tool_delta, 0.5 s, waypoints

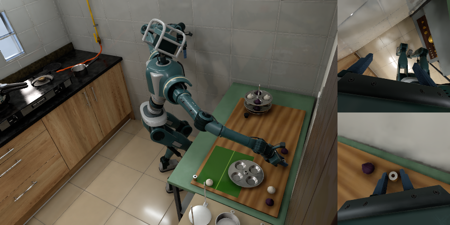R 483 1111 908, 70 71 7, 10 0 -99, 34. L 4 876 1861, 0 100 0, 28 0 -96, 110. Base. Camera 1143, -7 61 79, 99 12 0

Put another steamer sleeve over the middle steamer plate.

R500499500500500500486 B500500500
